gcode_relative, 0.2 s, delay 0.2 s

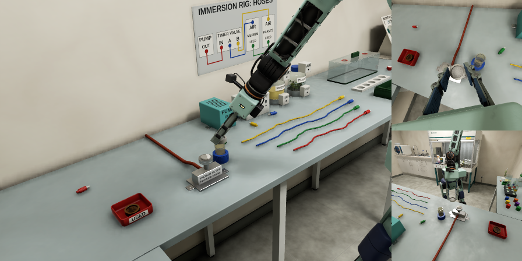R 541 -248 152, 55 -23 -80, -38 -92 0, 44. Base. Camera 528 673 607, 9 -90 -43, -99 -5 -10

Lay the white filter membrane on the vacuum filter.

G91 G1 X11.3 Y7.1 Z-10.4 A0.2 B0.0 C0.7 S39.3
